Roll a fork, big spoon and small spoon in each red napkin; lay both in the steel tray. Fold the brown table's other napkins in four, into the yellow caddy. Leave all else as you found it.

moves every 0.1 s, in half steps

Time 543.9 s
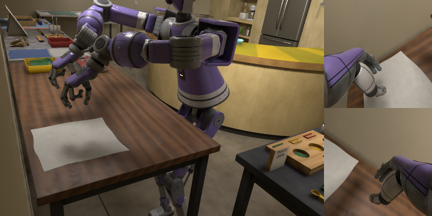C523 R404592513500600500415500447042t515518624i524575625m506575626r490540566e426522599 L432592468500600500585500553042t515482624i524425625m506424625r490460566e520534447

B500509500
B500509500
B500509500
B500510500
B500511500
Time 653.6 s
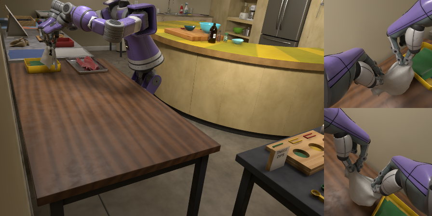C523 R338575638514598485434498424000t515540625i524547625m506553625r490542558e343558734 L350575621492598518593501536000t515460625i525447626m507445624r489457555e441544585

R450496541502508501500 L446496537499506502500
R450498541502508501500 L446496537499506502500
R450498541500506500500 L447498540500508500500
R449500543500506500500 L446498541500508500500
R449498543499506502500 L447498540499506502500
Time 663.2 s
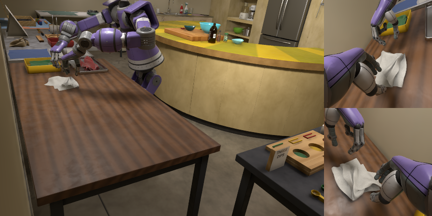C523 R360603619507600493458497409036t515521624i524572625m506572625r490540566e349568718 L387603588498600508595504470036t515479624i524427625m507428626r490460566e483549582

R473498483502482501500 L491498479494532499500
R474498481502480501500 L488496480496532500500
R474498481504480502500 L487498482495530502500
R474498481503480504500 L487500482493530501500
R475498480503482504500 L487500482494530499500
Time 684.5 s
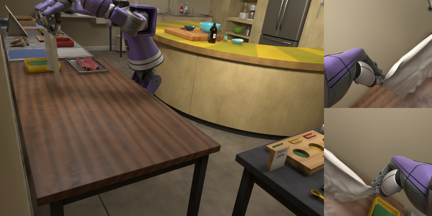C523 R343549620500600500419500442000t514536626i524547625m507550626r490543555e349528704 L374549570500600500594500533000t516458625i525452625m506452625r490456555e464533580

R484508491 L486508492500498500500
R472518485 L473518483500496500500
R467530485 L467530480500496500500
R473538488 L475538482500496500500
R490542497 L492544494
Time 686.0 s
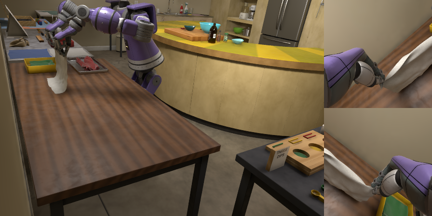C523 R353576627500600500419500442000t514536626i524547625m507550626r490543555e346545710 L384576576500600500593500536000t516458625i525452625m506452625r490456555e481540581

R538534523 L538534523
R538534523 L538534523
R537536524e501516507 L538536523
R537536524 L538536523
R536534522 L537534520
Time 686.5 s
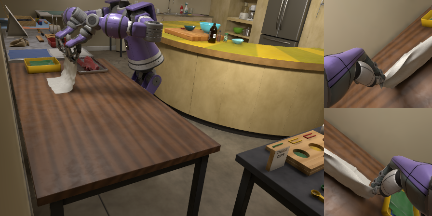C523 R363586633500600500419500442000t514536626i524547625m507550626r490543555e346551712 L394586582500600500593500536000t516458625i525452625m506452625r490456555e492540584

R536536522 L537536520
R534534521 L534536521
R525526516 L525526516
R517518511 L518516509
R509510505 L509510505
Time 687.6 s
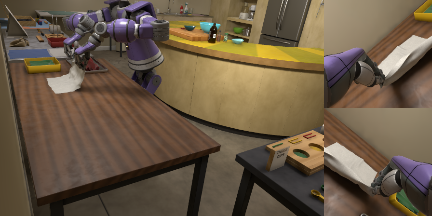C523 R371595638500600500419500442000t514536626i524547625m507550626r490543555e347557713 L402595587500600500593500536000t516458625i525452625m506452625r490456555e500539586

R491524500 L492526498
R487522495 L487522495
R475518487e497500505 L477516488
R467512482e496494503 L467512480
R463510480e496496503 L464510478
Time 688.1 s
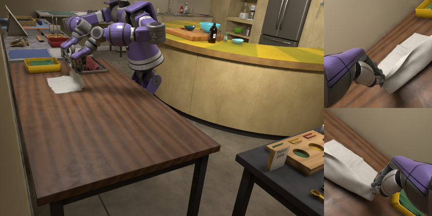C523 R366600636500600501419500442000t514536626i524547625m507550626r490543555e347558715 L397600585500600500593500536000t516458625i525452625m506452625r490456555e494543584

R466512479e499500502 L466512479
R467514480e500502500 L469512481
R469514481e502502501 L469514481
R468516483e503504499 L469516481
R471518482e501504498 L469518481
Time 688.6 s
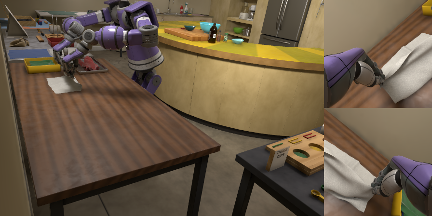C523 R357604630500600501419500442000t514536626i524547625m507550626r490543555e347559714 L388604579500600500593500536000t516458625i525451625m506452625r490456555e486546582

R473522483 L471522482e469508495
R473520483 L473520483
R473522483 L475520484
R474528486 L476528485
R477528488 L476528485
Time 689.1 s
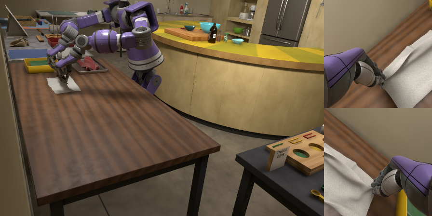C523 R350610626500600501419501442000t514536626i524547625m507550626r490543555e348561713 L381610575500600500593500536000t516458625i525452625m506452625r490456555e478550581

R479528489 L480530487
R484522491 L484524491
R491516495 L489514494
R496508498 L497506496
hold
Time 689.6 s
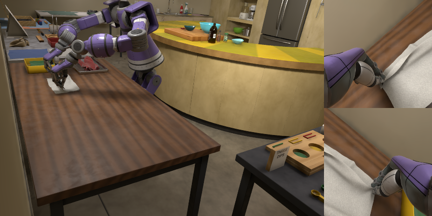C523 R346616624500600500419500442000t514536626i524547625m507550626r490543555e349563712 L377615573500600500593500536000t516458625i525451625m506452625r490456555e474552582

hold
R500500500 L500500500
R498502499 L498502499
R493508496 L495508497498498504500
R488514493 L489514494496500507500
R486514492 L489516494
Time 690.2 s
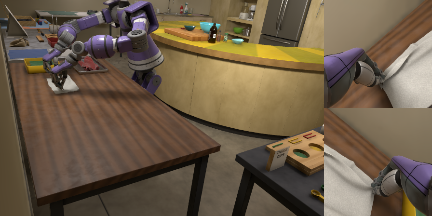C523 R345617623500600500419500442000t514536626i524547625m507550626r490543555e350564712 L376617572498600499593503536000t516458625i525451625m506452625r490456555e473553582

R488512493 L490514493499500502500
R491510495 L492512494
R493508496 L493510496
L496506498
hold
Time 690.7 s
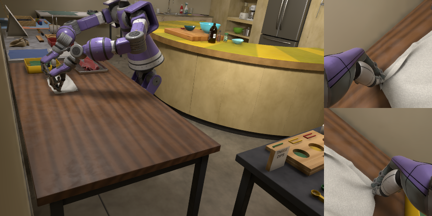C523 R342620621500600500419500442000t514536626i524547625m507550626r490543555e350564711 L374620571497600499593503536000t516458625i525452625m506452625r490456555e471555582

hold
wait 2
R500502500m499493497 L500502500499500502500
Rt502509496i499502500m500500498r500499503 L498504499498500504500t500495498i499500500m500499499r500501502
R500502500t501496499i501513502m500512500r500499505 L498506499t499507499i500491501m500489500r500501505
R498500499t501487499i500523501m500515499r500496507 L497506496t499514500i500485501m500486500r500503507
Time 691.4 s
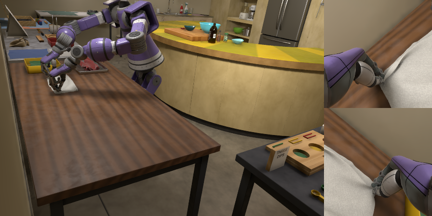C523 R342620621500600500419500442000t514537624i524549625m507553625r490542558e351565711 L374621571495600498593505536000t517458624i525449626m506449625r490457558e472555582

Rt501484500i502523500m499519500r500498507 L493504496t498517500i500484499m500483500r500501506
R496500498t500489500i499514499r500499506 L491502495t499511501i499487500r500501505
R496500498t500496500i499506499 L489500494i499495499m500495500r500501504
R496498498 L488498493t500501500
R497496496 L486498492
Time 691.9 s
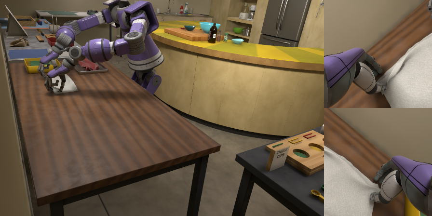C523 R341620621500600500419500442034t515522624i523571626m506572625r490540566e351564710 L371621569495600498593505536026t515474625i523433625m506432625r490460566e469556582

R497494496 L484500491
R496492498 L483500489
R495492497 L482500488
R495488497 L479500489
R496484498e496486498 L479500489
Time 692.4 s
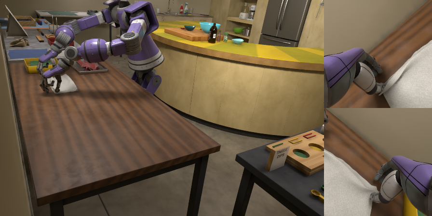C523 R341618620500600500419500442034t515522624i523571625m506572625r490540566e350563710 L367621566495600498593505536026t515474624i523433625m506433625r490460566e464557583

R498480499e494484499 L480498487
R500478500e496486500 L482494488
R502476501 L482488491
R502470501 L488478493
R505468503 L496468495
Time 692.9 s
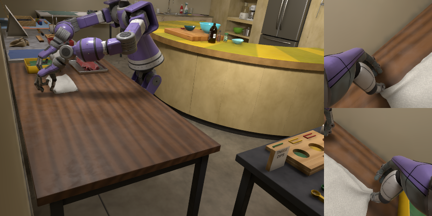C523 R341611620500600500419500442034t515522624i523571625m506572625r490540566e349560710 L362619564495600498593505536026t515474624i523433625m506433625r490460566e460557583

R509466505 L503458499
R511468506 L511452506
R508474506 L517450511
R507478504 L520454513
R505486503 L519464510e523478494
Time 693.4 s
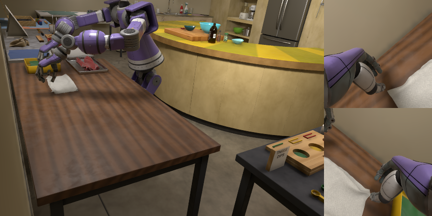C523 R343604622500600500419500442034t515522624i523571625m506572625r490540566e348557711 L364607565495600497593506536026t515474624i523433625m506433625r490460566e464552581

R504494502 L511480506
hold
hold
hold
R499498502500492500500 L504498505500508500500t500503500i500496500m500497500
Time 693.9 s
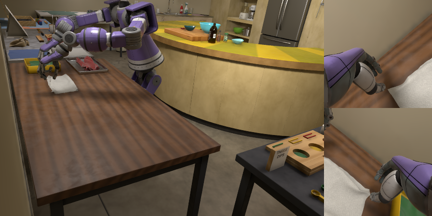C523 R343603622500600500419500442034t515522624i523571625m506572625r490540566e348556711 L366604566495600498593505536026t515474624i523433625m506433625r490460566e466550581

R497494505500482500500 L510496510500516500500
R494492506500474500500 L515494515501522498500
R492490507500470500500e487486529 L515494519502526496500
R492490507500466500500e486486531 L515494524501528498500
R491492509498466499500e488490530 L514496525499528497500
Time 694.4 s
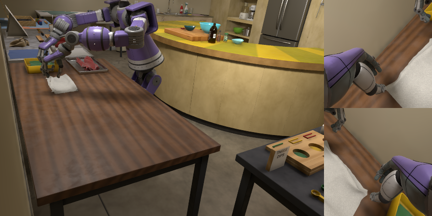C523 R342600623500600500435500424034t515522624i523571625m506572625r490540566e345554717 L370602570496600499599504516032t515477624i524429625m506430625r490460566e470549581

R491494509498468499500 L513496527500528496500
R492492507500468500500 L510494528502528496500
R492496507500466500500 L509498530501528498500
R491496504500466500500 L508498532501528498500
R490498506500466500500 L507498533502530496500
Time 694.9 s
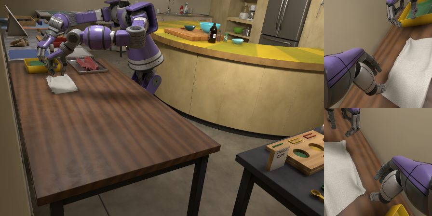C523 R339599625500600500462500407034t515522624i523571625m506572625r490540566e343552723 L373601579498600500599502490033t515477624i524429625m506430625r490460566e471548581

R493498505500468500500 L506500535499530497500
R492500507500468500500 L505500537498530499500
R493500505499468502500 L504500539500532500500
R493502505499466502500 L504502543500534500500
R491502504501466503500 L502504547498532499500
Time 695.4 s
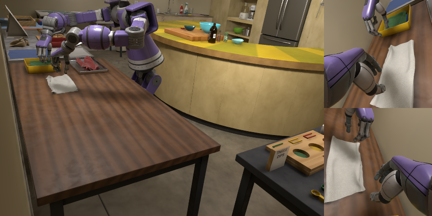C523 R337599627498600500492500400034t515522624i523571625m506572625r490540566e342552725 L374601589499600499592500461033t515477624i523429625m506430625r490460566e469550581

R491502504501466503500 L499502552497534501500e484500500
R493502505501466503500 L497502553499534502500e479500500
R494504503499466502500 L494504554500532500500
R492506502498466504500 L490504556500532500500
R492504502500470504500 L485504558497530501500
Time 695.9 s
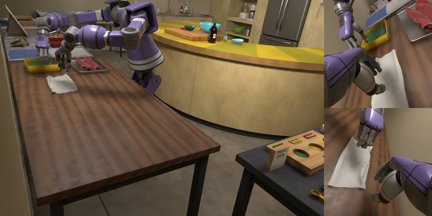C523 R335600628496600498524499403034t515522624i523571625m506572625r490540566e343554723 L373602603498600498575500434033t515477624i523429625m506430625r490460566e463551581

R494504503497472505500 L481506560497528501500
R494508503494474506500e501502498 L477512567499526502500
R491512504493478505500 L472518573499522502500
R492514502493480505500 L470522572498522504500
R495516502493480505500 L470528568498520504500e450516516
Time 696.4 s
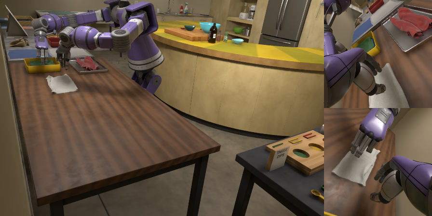C523 R333602628492599492546496411034t515522624i523571625m506572625r490540566e344556722 L366606622495600497558500418033t515477624i524429625m506430625r490460566e451555584

R496520503491486504500 L472540556499512502500e457518517
R499522502490494501500 L476548544499508502500e463522519
R501522503 L483544527
R500514500496500500500 L491534516
R500508500 L496520507
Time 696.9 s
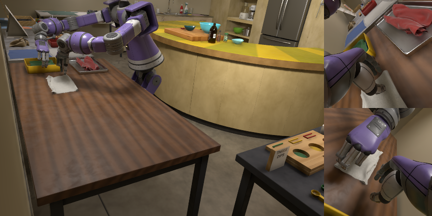C523 R332607629491599485552492415034t515522624i523571625m506572625r490540566e345560724 L360616632494600496552500414033t515477624i524429625m506430625r490460566e442560588

R500502500500500500500
R500500500
hold
L501500498
L502508496501500498500
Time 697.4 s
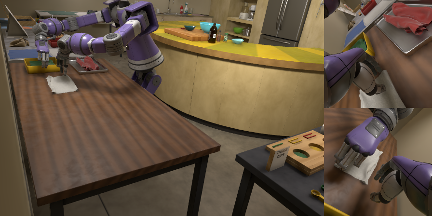C523 R332608628491598485552492415034t515522624i523571625m506572625r490540566e345560724 L360618632494600496552500414033t515477624i524429625m506430625r490460566e442561588

L503516495502500496500
L503520495503500495500
L503520495
L503514499501500498500
hold
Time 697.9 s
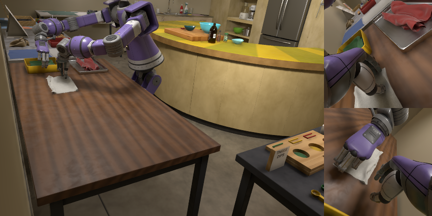C523 R332608628491598485552492415034t515522624i523571625m506572625r490540566e345560724 L361622631497600498552500414033t515477624i523429625m506430625r490460566e442563589

L500500500
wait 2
L500502500
L500506500
L500508500
L500508500i500500501
L501510498
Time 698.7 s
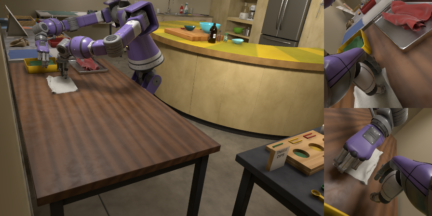C523 R332608629491598485552492415034t515522624i523571625m506572625r490540566e345560724 L361622631496600498552500414032t515477624i523430625m506430625r490460566e442563589

L501508498
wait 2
Lt500495500i500505500m500504500
hold
Lt500495500i500505500m500504500
Lt500496500i500505500m500504500
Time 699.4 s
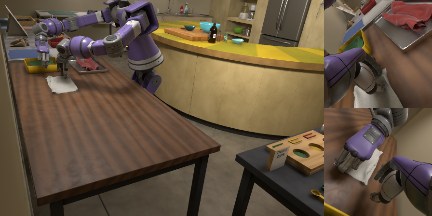C523 R332608629491598485552492415034t515522624i523571625m506572625r490540566e345560724 L361622631496600499552501414024t515473624i524434625m506434625r490460566e442563589

Lt500496500i500505500m500504500
L503508499t500496500i500505500m500504500
Lt500496500i500505500m500504500
Lt500495500i500505500m500504500
Lt500495500i500505500m500504500
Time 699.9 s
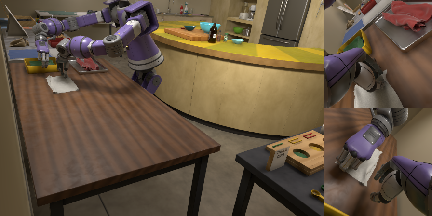C523 R332608629491598485552492415034t515522624i523571625m506572625r490540566e345560724 L361622632496600498552500415012t515467625i524440625m506440625r490460566e442563589

Lt500495500i500505500m500504500
Lt500495500i500505500m500504500
Lt500495500i500505500m500504500
Lt500494500i500506500m500504501
Lt500493499i500506499m500505500
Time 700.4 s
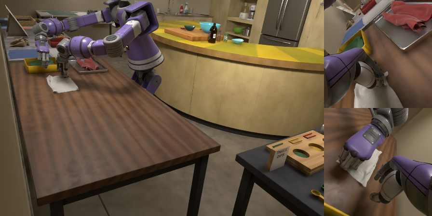C523 R332608629491598485552492415034t515522624i523571625m506572625r490540566e345560724 L361622632497600498552500415001t515462625i524447626m506445625r490460566e442563589

Lt500492499i500501499m500506500
L503508499t500496499m500507499
Lt501493498i499504499m500503499
Lt501489496i498507498m499504497r500500498
Lt501484494i498509497m499505496r500500497
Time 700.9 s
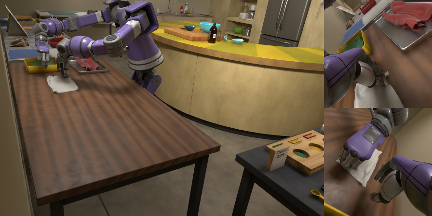C523 R332608629491598485552492415034t515522624i523571625m506572625r490540566e345560724 L361622632496600498552500415000t515463626i525448626m506448626r490460566e442563589

Lt502482494m499506496r500500497
Lr500500497
Lr500500497
Lm500507497r500500497
Lr500500497
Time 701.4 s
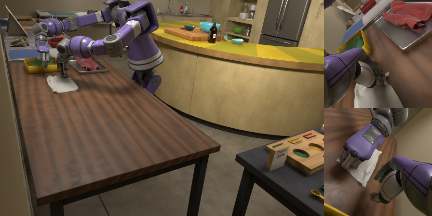C523 R332608629491598485552492415034t515522624i523571625m506572625r490540566e345560724 L361622631497600498552500415000t515462626i525449626m506447626r490460561e442563589

L501508498r500499497
Lr500499497
hold
Lr500499498
hold
Lr500498499
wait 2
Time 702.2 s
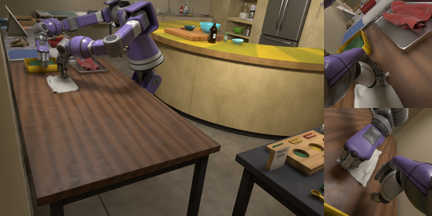C523 R332608629491598485552492415034t515522624i523571625m506572625r490540566e345560724 L361622631497600498552500415000t515462626i525449626m507447626r490457556e442563589

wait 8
L504498497500500500500
L504488497
L502474496499500502500
L503464495498500504500
L503460495497500505500
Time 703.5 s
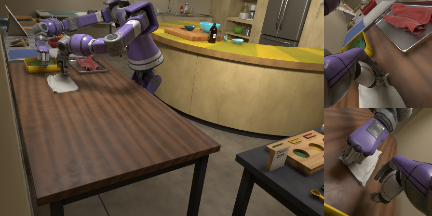C523 R332608628491598485552492415034t515522624i523571625m506572625r490540566e345560724 L361617630495600497552500415000t515462626i525449626m507447626r490457556e443561588

L503464495497500505500
L501462494497500505500
L501464494497500505500
L502472496498500504500
L501482498498500504500
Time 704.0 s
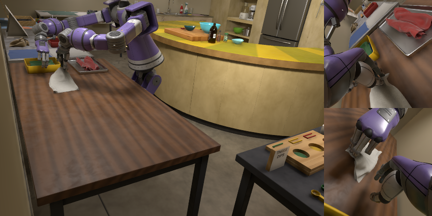C523 R332608628491598485552492415034t515522624i523571625m506572625r490540566e345560724 L362608629491599495552500415000t515462626i525449626m507447626r490457556e446557586

L499492497
hold
L500500500
hold
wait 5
R504500502501498494500 L504502502
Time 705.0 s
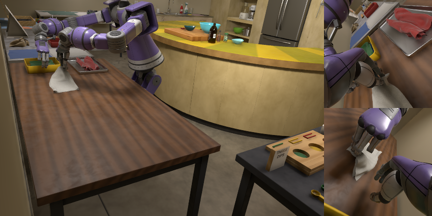C523 R332608629492599485552491415034t515522624i523571625m506572625r490540566e345560724 L362607629490599494552500415000t515462626i525449626m507447626r490457556e446557586

R507500504501498489500 L505504503499500502500
R511502506502498483500 L507506504496500503500
R514504508504498480500 L510508503496500503500
R514506508505498478500 L512508504498500504500
R514506508505498478500 L512510504498500504500
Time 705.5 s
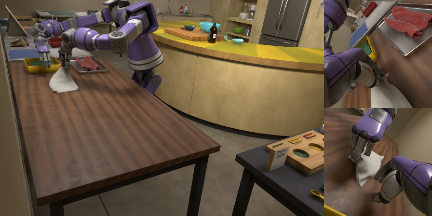C523 R336608630509599488552485416034t515522624i523571625m506572625r490540566e346562722 L364609630487599492552500415000t515462626i525449626m507447626r490457556e449558585

R514504508504496480500 L511510506498500504500
R514506508504496480500 L511510506498500504500
R514508508504496480500 L510510503498500504500
R516512509505496478500 L510510503498500504500
R516514509504496480500 L512510504
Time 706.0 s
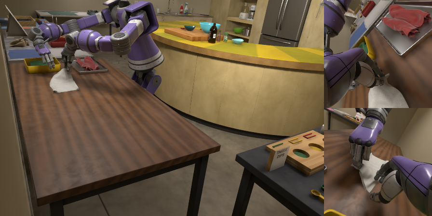C523 R341611633529595493551478417034t515522624i523571625m506572625r490540566e348564718 L367611631484598490552500415000t515462625i525449626m507447626r490457556e452559585

R516514509504496480500 L511512506499500502500e509498496
R512512507502496483500 L507510504
R509510505501498489500 L505506503499500502500
hold
R502502501501500498500
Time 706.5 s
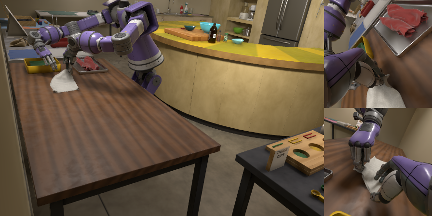C523 R344613634539592495550474418034t515522624i523571625m506572625r490540566e350567715 L368613632483598489552500415000t515462625i525449626m507447626r490457556e454559584

hold
hold
hold
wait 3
R519510503496508495500t500503500i500498500m501498500
R536520506491518491500i500499500m501500500e498534563
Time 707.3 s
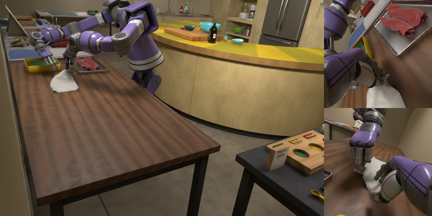C523 R346613634540591493548473417033t515523625i523571625m506571625r490540566e350568718 L368613632483598489552500415000t514462625i525449626m507447626r490457556e453559584

R540526506490524490500t500507499i500497500m500498500r500500499
R539526498490526490500t500502500m500497500r500501500
R533524493492520494500t500503500m500498500r500500499
R525522488493516496500t500499500m500499500r500500501
R513516484m500499500
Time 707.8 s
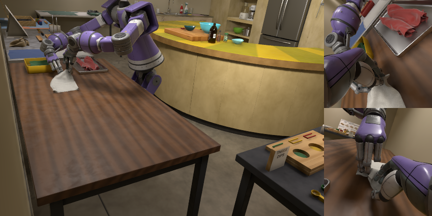C523 R355620633543587477528463411026t515527624i523568625m506569625r490540566e351578731 L368613632483598489552500415000t514462625i525449626m507447626r490457556e454559584

R509510482
R504504480502500501500
R499504481505500503500r500500499
R497504485506502506500
R497502489506502506500t498498501
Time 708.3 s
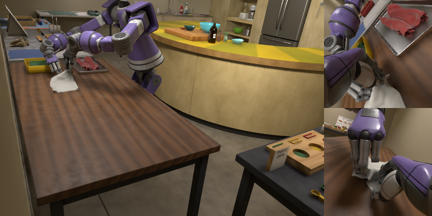C523 R356621628541589480528466410025t517527624i523568625m506568625r490540566e352577727 L368613632483598489552500415000t514462625i525449626m507447626r490457556e453559584

R498502495
Rt497498501
hold
Rt496498500
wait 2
Rt496497500 L499496502
L496492503
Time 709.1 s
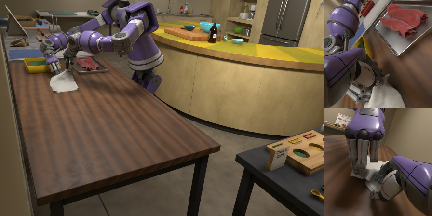C523 R356621628540589481528468410026t516527624i523568625m506568625r490540566e352577726 L368612632483598489552500415000t514462625i525449626m507447626r490457556e453558584

L495486504
Rt496497500 L493484505
L493484505
L494484506
Rt496496501 L497488505
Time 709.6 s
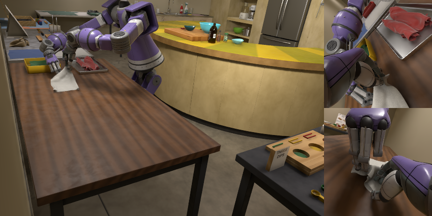C523 R356621628540589481528468410026t515527624i523568625m506568625r490540566e352577726 L367608633483598489552500415000t514462625i525449626m507447626r490457556e452557584

L496492503
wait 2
L500500500
Rt497496500
hold
R506504506501498498500
R515502510502494496500
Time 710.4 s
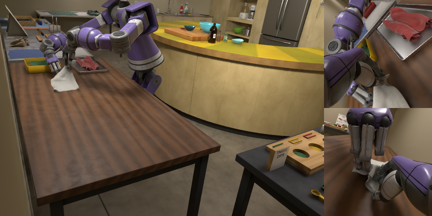C523 R356621628541589481529468410025t512527624i523568625m506568625r490540566e352577726 L367608634483598489552500415000t514462625i525449626m507447626r490457556e451557584

R519502510502492496500t499495501
R520502506500494496500
Rt501495501
R505504503501498498500t502496501
R504504502t503496501
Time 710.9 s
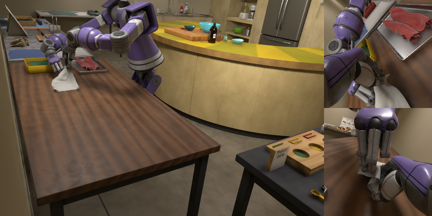C523 R359620629544588483531468411027t512526624i523568625m506568625r490540566e352577726 L366608634483598489552500415000t514462625i525449626m507447626r490457556e451557584

Rt503496501
Rt503497501
Rt503497501
Rt502494500i500503500m500503500
R494502499501500503500t502487500i500508500m500509500
R485498499t501486500 L502500501
R474492497502498505500t500487500 L504502502
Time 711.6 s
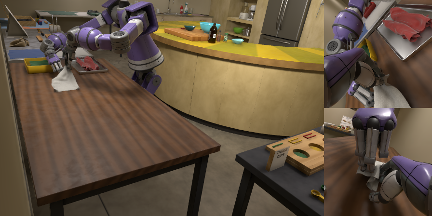C523 R358620629542589484532469411041t518518625i523574625m506575625r490540566e352576725 L367608634483598489552500415000t514462625i525449626m507447626r490457556e451557584

R470490497502498508500t498491499 L505504503
R471486496503498511500t498498499 L508504502
R471482498505498512500t498505500i500501500 L512506504
R473478499506498514500t499506500 L515512506501502498500
R472474501508500518500t499505500 L521518507502504496500
